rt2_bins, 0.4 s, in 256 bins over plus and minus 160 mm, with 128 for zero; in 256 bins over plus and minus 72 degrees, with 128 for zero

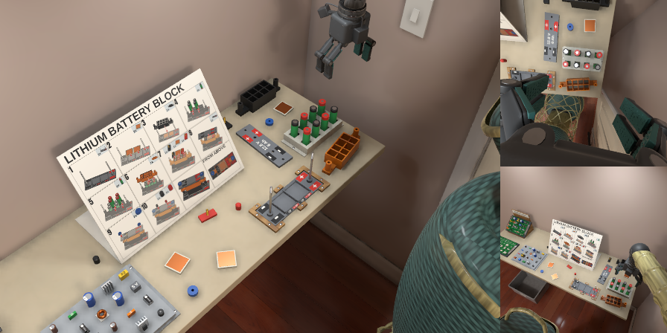R 627 -100 1124, 0 0 -100, 0 -100 0, 112. Camera -140 709 1964, 55 -38 -75, -57 -82 0

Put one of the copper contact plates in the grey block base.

0 133 198 128 128 128 142 0
